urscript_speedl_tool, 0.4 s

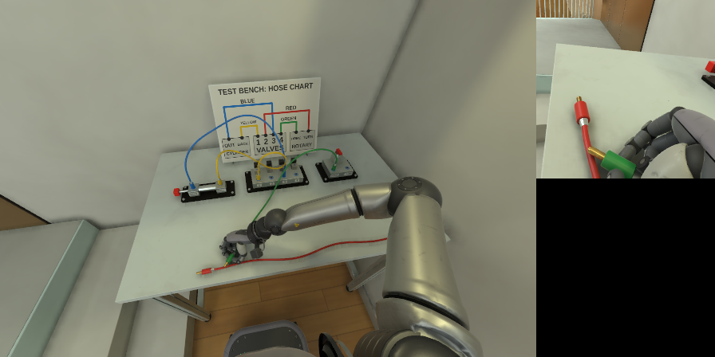R -115 581 196, -28 82 -50, -87 0 50, 4, tips 15 26 90, 15 47 92, 5 37 58, -8 34 52. Base. Camera 581, 0 74 67, 100 0 0

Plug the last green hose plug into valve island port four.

speedl(in_tool([0.016, -0.001, -0.021, 0.00, 0.00, 0.00]), a=5)
rq_move(255)
set_thumb([0.000, 0.000, 0.000])
set_index([0.003, -0.002, 0.000])
set_middle([0.000, 0.000, -0.006])
set_ring([0.000, 0.000, -0.004])
set_base([0.000, 0.000, 0.000])
